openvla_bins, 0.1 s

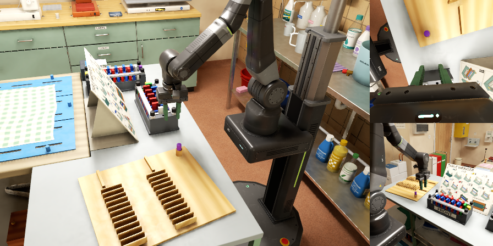R -50 -26 1192, -3 82 57, -96 14 -24, 36. Base. Camera 1630, 3 -82 -57

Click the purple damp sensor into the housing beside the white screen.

135 144 119 128 127 127 83 128 128 128
